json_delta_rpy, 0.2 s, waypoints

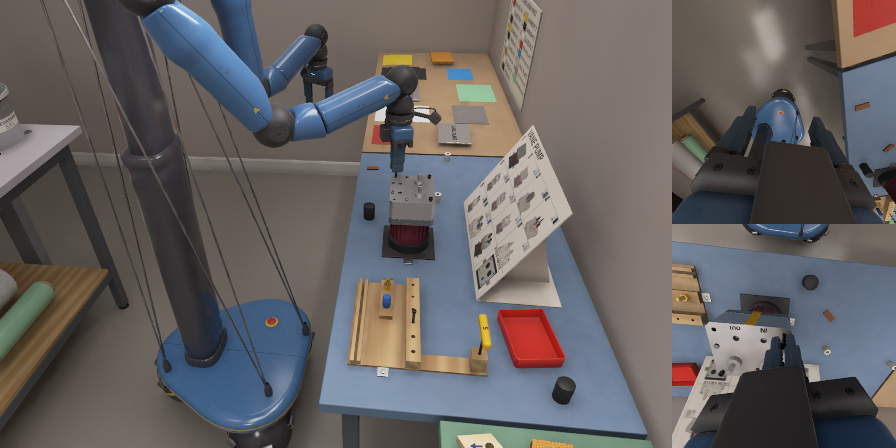R 526 40 1029, 0 -1 -100, -29 96 0, 8. L 239 516 1003, 0 0 -100, 88 -47 0, 77. Base. Camera 539 -1079 1650, -13 80 -59, 99 14 -3

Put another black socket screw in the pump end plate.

{"right": {"position": {"x": -0.8, "y": 0.1, "z": -14.3}, "rotation": {"roll": 0.5, "pitch": 0.0, "yaw": -0.3}, "grip": 0.00}, "left": {"position": {"x": 0.1, "y": 0.2, "z": 0.2}, "rotation": {"roll": -0.4, "pitch": -0.4, "yaw": -0.3}}, "base": {"forward": -0.3, "left": -0.1, "turn_left": 0.0}}
